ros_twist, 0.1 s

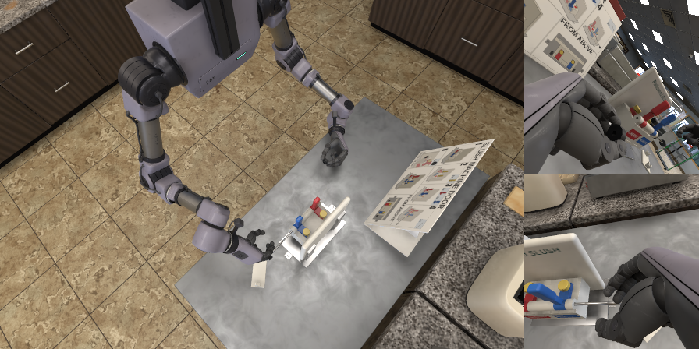R 462 -249 1044, -9 70 -71, 93 -21 -32, 30, tips 15 25 124, 22 70 125, 5 69 125, -11 40 66, -27 38 59. L 400 150 952, 0 -100 0, -100 0 0, 17, tips 15 -29 124, 22 -62 125, 5 -59 125, -12 -43 56, -28 -40 50. Base. Camera 655 -357 2010, -34 25 -91, 71 70 -7

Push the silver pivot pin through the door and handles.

right_twist: {linear: {x: 0.000, y: 0.000, z: 0.000}, angular: {x: 0.00, y: 0.00, z: 0.00}}
right_gripper: {position: 0.029}
right_thumb: {thumb_x: 0.000, thumb_y: 0.000, thumb_z: 0.000}
right_index: {index_x: 0.000, index_y: 0.000, index_z: 0.000}
right_middle: {middle_x: 0.000, middle_y: 0.000, middle_z: 0.000}
right_ring: {ring_x: 0.000, ring_y: 0.000, ring_z: 0.000}
right_little: {little_x: 0.000, little_y: 0.000, little_z: 0.000}
left_twist: {linear: {x: 0.000, y: 0.000, z: 0.000}, angular: {x: 0.00, y: 0.00, z: 0.00}}
left_gripper: {position: 0.002}
left_thumb: {thumb_x: 0.000, thumb_y: 0.000, thumb_z: 0.000}
left_index: {index_x: 0.000, index_y: 0.000, index_z: 0.000}
left_middle: {middle_x: 0.000, middle_y: 0.000, middle_z: 0.000}
left_ring: {ring_x: 0.000, ring_y: 0.000, ring_z: 0.000}
left_little: {little_x: 0.000, little_y: 0.000, little_z: 0.000}
cmd_vel: {linear: {x: 0.029, y: -0.229}, angular: {z: 0.03}}
